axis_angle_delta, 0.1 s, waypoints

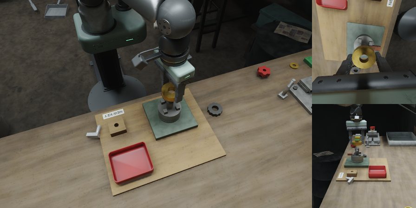R 637 124 143, 0 0 -100, -98 -20 0, 56. Camera 995 -40 622, -56 18 -81, 33 94 -2

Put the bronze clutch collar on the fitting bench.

position: -1.4 8.1 -3.6; rotation: 0.00 0.02 -1.00 6.2; gripper: 4.6
